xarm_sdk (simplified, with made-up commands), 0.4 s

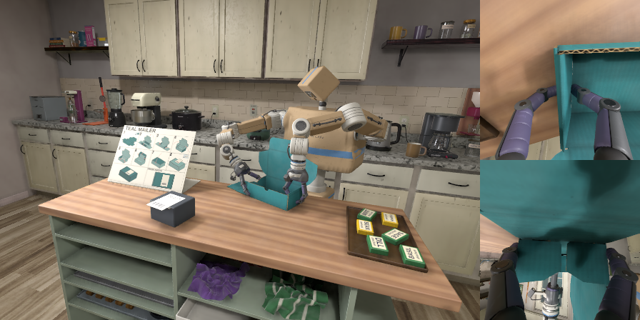R 454 -99 19, -2 79 -61, -100 -3 0, 126, tips 0 -71 147, 0 82 141. L 461 109 25, -5 1 -100, -4 -100 0, 14, tips 0 24 145, 0 -7 144. Base. Camera 1370 550 468, -74 -61 -27, -64 77 3
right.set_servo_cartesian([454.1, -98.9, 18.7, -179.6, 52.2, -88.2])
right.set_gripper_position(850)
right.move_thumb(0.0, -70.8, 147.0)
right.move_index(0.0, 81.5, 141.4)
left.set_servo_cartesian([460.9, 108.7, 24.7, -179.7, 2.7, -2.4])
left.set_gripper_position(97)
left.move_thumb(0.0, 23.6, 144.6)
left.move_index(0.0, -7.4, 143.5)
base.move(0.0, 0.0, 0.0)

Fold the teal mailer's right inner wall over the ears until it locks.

right.set_servo_cartesian([453.7, -98.5, 18.1, -180.4, 52.1, -88.9])
right.move_thumb(0.0, -72.5, 146.4)
right.move_index(0.0, 83.1, 140.4)
left.set_servo_cartesian([460.8, 106.7, 25.0, -180.0, 2.7, -2.5])
left.set_gripper_position(0)
left.move_thumb(0.0, -3.3, 132.6)
left.move_index(0.0, 28.6, 119.3)
